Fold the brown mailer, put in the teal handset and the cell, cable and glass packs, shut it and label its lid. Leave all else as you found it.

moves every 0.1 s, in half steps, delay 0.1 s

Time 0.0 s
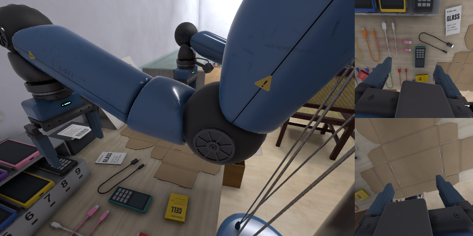C531 R507571398500600501547499588094e582533378 L444562323500600501548499588094e514528293

hold
B500497501
B499489504
B497478508
B495468511
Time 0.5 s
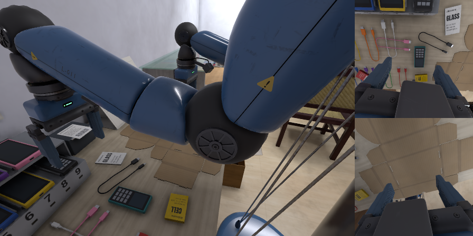C531 R508571400501600501546499589094e584533382 L445563324500600501546499589094e517528296

B495460513
B495454515
B494451517
B494451518
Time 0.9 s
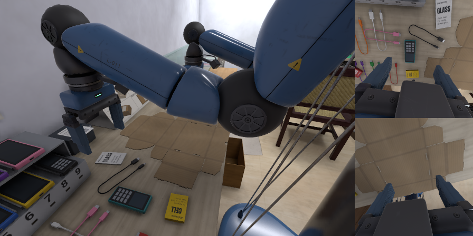C531 R516571412500600501543499590094e590533394 L456562333500600501543499590094e526528305

B494453517
B495457515
B496464512
B497473509
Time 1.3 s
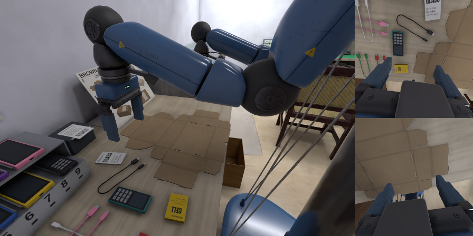C531 R523571425500600501538499592094e598533411 L467562344500600501538500592094e539528319

B497482506
hold
hold
hold
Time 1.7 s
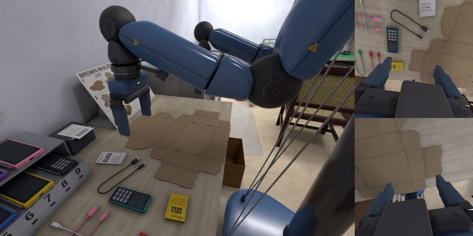C531 R525571430500600501537500593094e601533418 L471562347500600500537500593094e543528325

hold
hold
hold
hold
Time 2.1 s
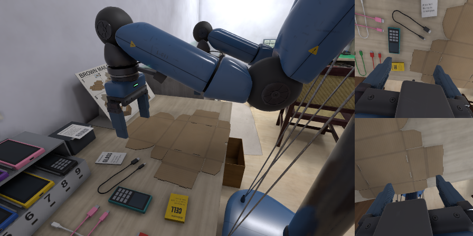C531 R525571428500600501537499593094e601533418 L470562346500600501537499593094e543528325

R500510500e500510500 L500510500e500510500
R499526497e500526500 L499528497e500526500
R499540497e500538500 L499542497e501538498
R498546499e503542499 L498546499e503542499
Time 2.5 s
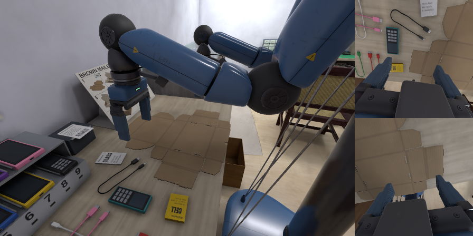C531 R525575429500600501537499593094e601536418 L470566347500600501537499593094e543531325

R500546500e502542501 L500544500e501542498
R502538501e500540500 L502536501e500540500
R502522501e497534501 L502522501e497532501
hold
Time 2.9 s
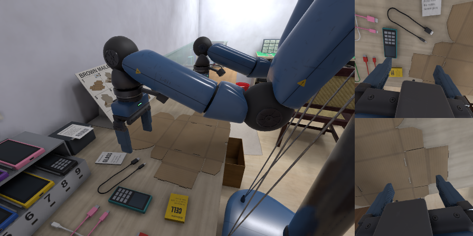C531 R525584429500600501537499593094e601545418 L470576347500600501537499593094e544540325

hold
hold
hold
hold
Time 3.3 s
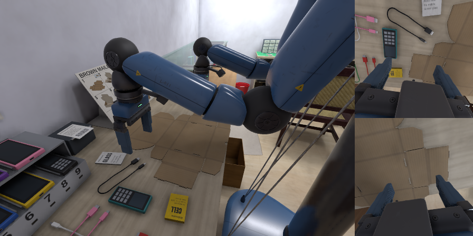C531 R525584429500600501537499593094e601547418 L470576346500600501537499593094e543542325

R519508489497498508460 L520510520
R540516476496498517460 L541520539
R548518471497498519460 L550522545
R548516471495496518500 L550520545
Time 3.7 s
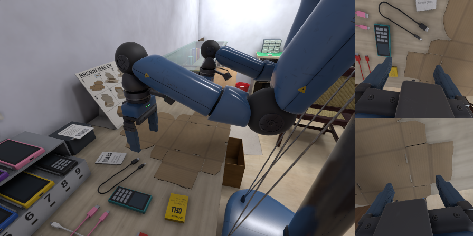C531 R530587425492600499536504593089e609548416 L476579352500600501537500593094e547543326

R545516472495496518460 L548522544
R542518473495498518460 L546524542
R539518470495498518460 L545524544
R536516471495496518462 L548526544
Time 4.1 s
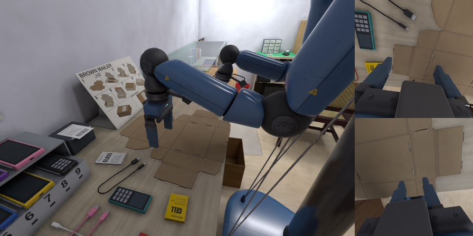C531 R540590419478597495533512594031e629548414 L487584362500600500537500593094e555545326

R539514470495496518500 L548526544
R539512470495496518500 L546526542
R538516472495496518500 L549526542
R536524474495498518500 L551528543
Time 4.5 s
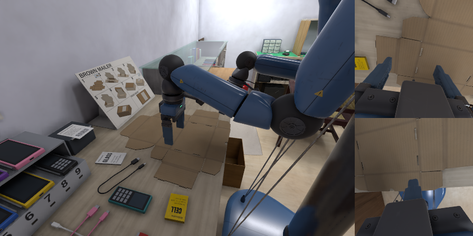C531 R548594412465593491528519594000e647544413 L497590371500600500537500593094e561547326

R535528475495498518500 L545530544
R534530474495496518500 L538532544
R533530476497496519500 L531538544
R533530479496498521500 L527546542
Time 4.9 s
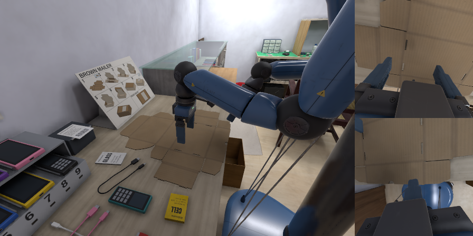C531 R556600407453587488522525594000e661537416 L507597381500600500537500593094e565547326

R534530477494498520500 L526548541
R530528477495496518500 L525544538
R517516485 L515526524
R506504494
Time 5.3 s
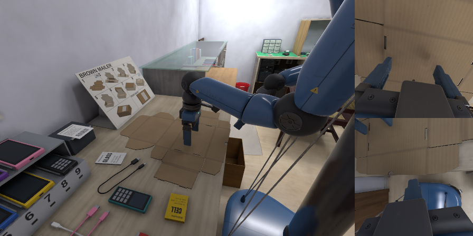C531 R563606402441579484516531594000e671530425 L513607390500600500537500593094e565547329

hold
hold
R500500500
R500500500499500502500
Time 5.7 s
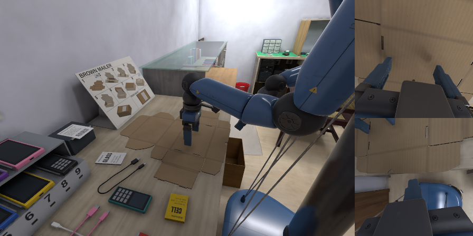C531 R563606401441579484516531594000e671530425 L513607390500600501537499593094e565547329

hold
hold
hold
hold
R502508501 L498512496
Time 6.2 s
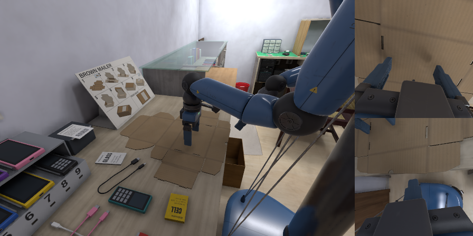C531 R563606402441579483516532593000e671530425 L513607390500600501537499593094e565547329

R503516502501500498500 L498522496
R503520502 L499522497
R504520501 L498516499
R503520499 L498512499
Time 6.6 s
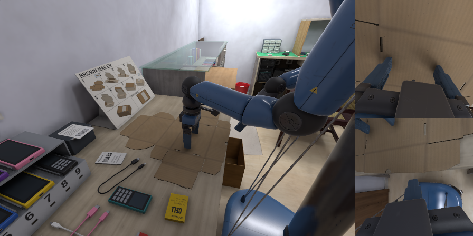C531 R563610402441579484516531594000e670531424 L512611389500600501537499593094e565547329

R501520498 L500510500
R500520500 L503508499
R501522503 L506508499
R499522504 L510508499
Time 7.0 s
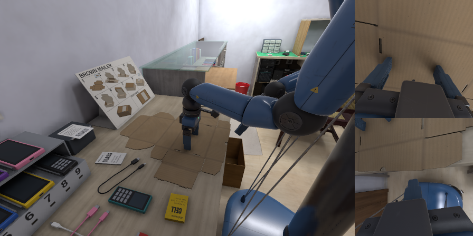C531 R564614402441579484516531594000e669532425 L512612389499600501537499593094e565547329

R501520503 L511508498
hold
R500502500 L509508497
hold
